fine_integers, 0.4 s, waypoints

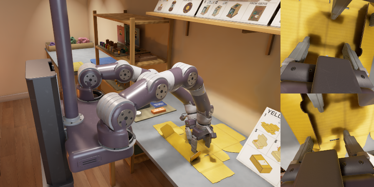R 547 -80 41, 4 0 -100, 100 4 4, 81. L 593 -1 20, 1 -48 -88, -100 -1 0, 88. Base. Camera -145 -802 756, 39 83 -40, 91 -42 2
54674,-7979,4092,21566,22406,444,8066,59349,-136,1983,19495,-19356,4996,8753,0,0,0

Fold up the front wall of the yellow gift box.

51521,-8603,9972,22983,20807,613,7996,59123,-177,843,19485,-19467,4950,8900,4,-1,-6
